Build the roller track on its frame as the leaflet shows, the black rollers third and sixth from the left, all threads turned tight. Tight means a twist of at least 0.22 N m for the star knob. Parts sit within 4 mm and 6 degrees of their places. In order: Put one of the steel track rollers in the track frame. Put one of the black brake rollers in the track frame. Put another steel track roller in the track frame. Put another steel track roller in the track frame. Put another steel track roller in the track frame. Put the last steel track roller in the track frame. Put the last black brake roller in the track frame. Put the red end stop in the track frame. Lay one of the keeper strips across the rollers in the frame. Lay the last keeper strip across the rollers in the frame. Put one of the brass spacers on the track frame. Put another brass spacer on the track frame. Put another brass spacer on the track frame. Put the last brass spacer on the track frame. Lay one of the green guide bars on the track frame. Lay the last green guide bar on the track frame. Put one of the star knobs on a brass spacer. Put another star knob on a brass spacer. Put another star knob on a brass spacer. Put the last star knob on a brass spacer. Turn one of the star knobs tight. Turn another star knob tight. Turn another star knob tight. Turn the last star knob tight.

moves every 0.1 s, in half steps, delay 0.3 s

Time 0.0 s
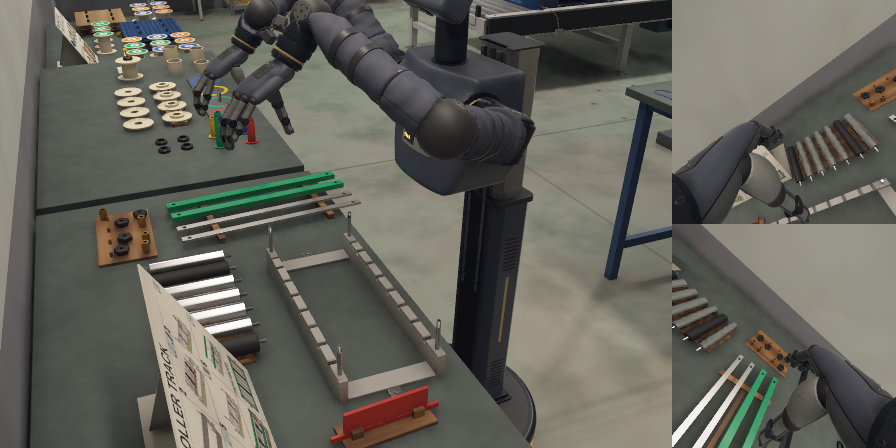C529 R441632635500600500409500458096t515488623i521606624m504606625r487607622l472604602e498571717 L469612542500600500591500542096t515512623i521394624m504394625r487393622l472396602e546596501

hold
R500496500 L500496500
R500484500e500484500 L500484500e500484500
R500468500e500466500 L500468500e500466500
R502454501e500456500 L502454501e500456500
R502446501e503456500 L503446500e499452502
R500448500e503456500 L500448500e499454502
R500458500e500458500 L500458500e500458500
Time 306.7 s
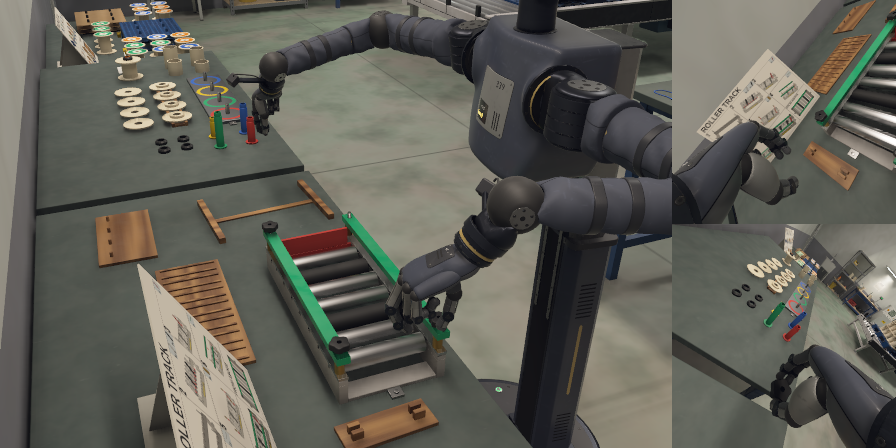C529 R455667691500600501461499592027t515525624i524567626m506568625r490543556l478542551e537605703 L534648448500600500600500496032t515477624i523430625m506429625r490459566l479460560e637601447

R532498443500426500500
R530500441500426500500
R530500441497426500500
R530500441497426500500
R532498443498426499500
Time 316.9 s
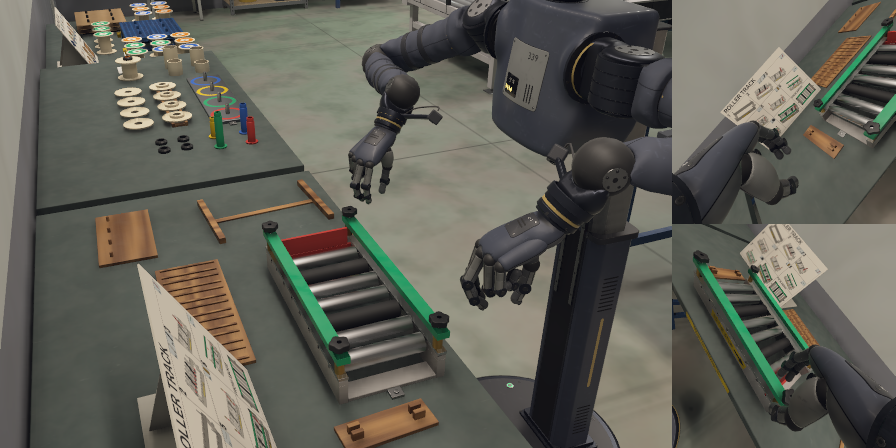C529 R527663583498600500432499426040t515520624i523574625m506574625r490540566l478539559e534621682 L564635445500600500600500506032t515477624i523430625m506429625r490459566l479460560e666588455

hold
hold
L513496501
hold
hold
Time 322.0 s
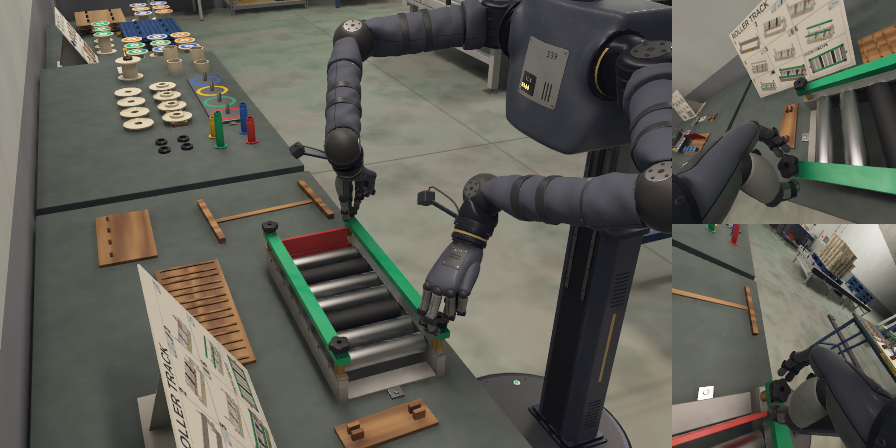C529 R511676588500600501528500596040t515520624i523575625m506574625r490540566l478539559e515595632 L547676488500600500560500580040t515481624i523426625m506425625r490459566l479460560e613601452

R500500500500508500500t500504500i500495500m500495500 L499498502500506500500i500504500m500505500
R502500501500514500500t500503500i500495500m500495500 L500500500502514501500t500496500i500504500m500505500
R500500500500532500500t500503500i500495500m500495500 L501500498500534500500t500496500i500504500m500505500
R500500500500554500500t500498500i500498500m500495500 L501500498500554500500t500501500i500505500m500500499
R500500500500580500500t501502500m500498499e501514523 L502500501500582500500t500496499i500501500m500502499
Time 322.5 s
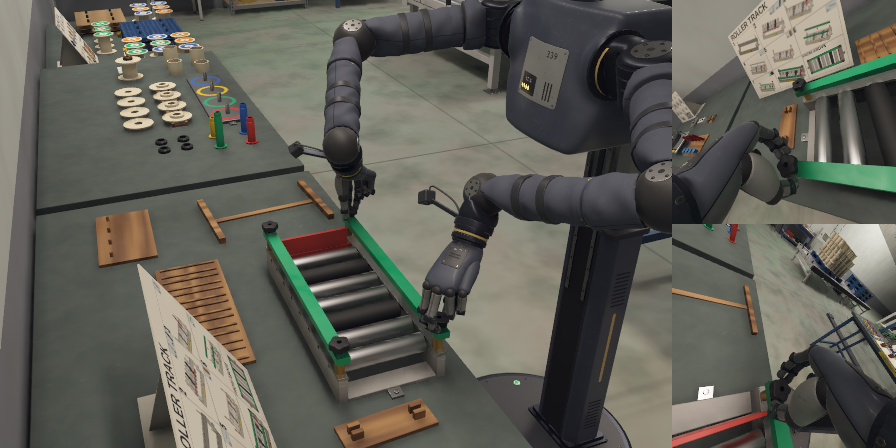C529 R510676588500600500531500595032t515523624i523570625m507570625r490540566l478539559e515595632 L546676489500600500562500579032t515477624i523430625m506430625r490459566l479460560e613601452

R500500500500596500500t502508499i499497499m500497498r500500498l501500498 L502500501500602500500t500491498i500503499m500504498r500500498l500500498
R500500500500594500500t502514497i499495498m499495497r500500497 L502500501502598501500t500486497i499505498m500506498r500500497
R500500500500582500500t501510498l501500497e505510546 L502500501502588501500l500500497e534466495
R500500500498572499500t500507498i500497499m500495498r500500497 L502500501502578501500i499507498m500507498r500500497
R500498500498558499500r500500497l501500498 L500498500502560501500r500500497l501500498e491462498
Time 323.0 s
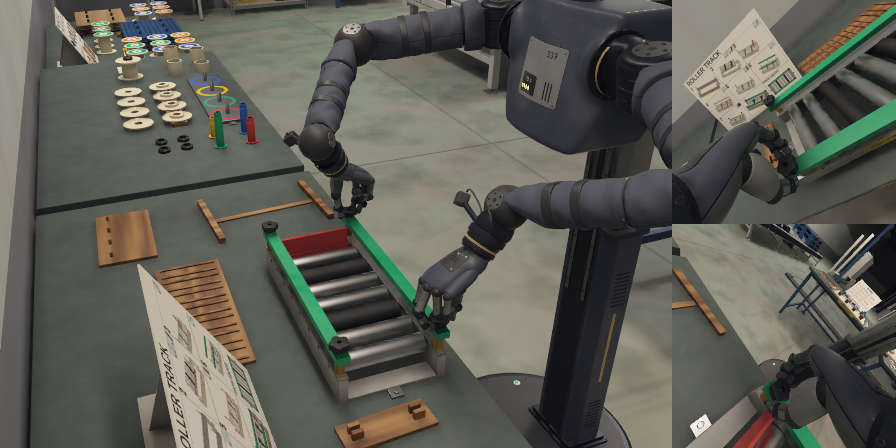C529 R511676588500600500578500562029t515524624i524568625m507568626r490540565l479539559e515599638 L547676489501600499596500530029t516476624i524431626m506432625r490459565l479460559e627596448

R500498500499544502500m500495499l500500498 L500498500500546500500l501499498
R500500500499536502500r500500497l500500498 L500498500500540500500r500500497l500499498
R500498500500536500500 L500500500500540500500
R500498500500536500500t501507499r500501497l500501498e505496528 L500500500500540500500r499499497l500500498e489496498
R500500500500538500500 L500500500500542500500e503524497
